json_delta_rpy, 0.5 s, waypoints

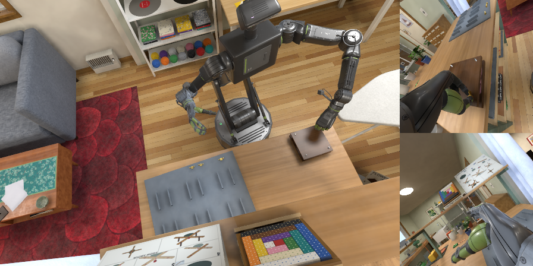R 315 -399 1211, 79 61 -8, 60 -73 32, 96, tips 15 -12 123, 21 106 124, 4 106 125, -13 107 122, -28 104 102. L 513 165 912, 1 0 -100, -40 92 0, 0, tips 18 -39 122, 16 -59 125, 6 -44 68, -10 -41 60, -22 -40 55. Base. Camera 813 -540 2226, -42 7 -91, 44 89 -14

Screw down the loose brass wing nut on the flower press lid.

{"right": {"position": {"x": 0.1, "y": 0.3, "z": 0.0}, "rotation": {"roll": -0.1, "pitch": 0.0, "yaw": 0.0}}, "left": {"position": {"x": 1.0, "y": 1.4, "z": -2.6}, "rotation": {"roll": 0.7, "pitch": 1.0, "yaw": -56.2}, "grip": 0.02, "thumb": {"thumb_x": -3.0, "thumb_y": 5.0, "thumb_z": 2.0}, "index": {"index_x": 0.0, "index_y": -0.2, "index_z": 1.0}, "middle": {"middle_x": 0.1, "middle_y": 0.1, "middle_z": 4.3}, "ring": {"ring_x": 0.0, "ring_y": 0.0, "ring_z": 2.8}, "little": {"little_x": 0.6, "little_y": 0.4, "little_z": 2.2}}, "base": {"forward": 0.0, "left": -0.1, "turn_left": 0.0}}
